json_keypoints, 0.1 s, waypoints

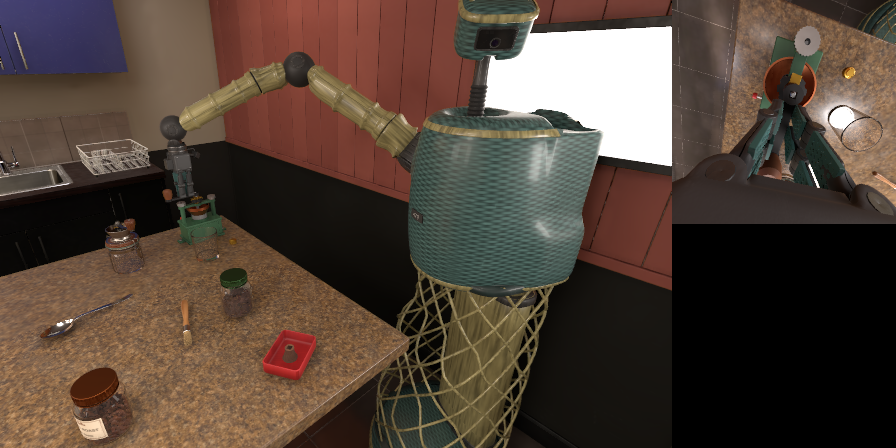R 860 -540 192, 0 1 -100, -40 92 0, 14. Base. Camera 730 838 637, -29 -86 -41, -95 32 0
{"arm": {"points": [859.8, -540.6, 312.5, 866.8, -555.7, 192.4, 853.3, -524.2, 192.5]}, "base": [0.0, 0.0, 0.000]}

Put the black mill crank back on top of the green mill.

{"arm": {"points": [860.6, -540.6, 310.9, 865.0, -549.1, 190.9, 857.1, -530.7, 190.9]}, "base": [0.1, 0.0, 0.001]}
